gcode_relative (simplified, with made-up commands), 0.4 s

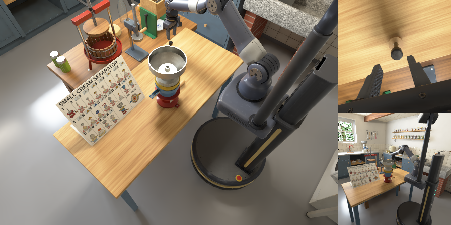R 673 -64 163, 0 1 -100, 1 100 1, 46. Base. Camera -66 838 1155, 33 -40 -86, -76 -65 1

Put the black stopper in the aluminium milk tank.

G91 G1 X-0.3 Y0.0 Z-10.1
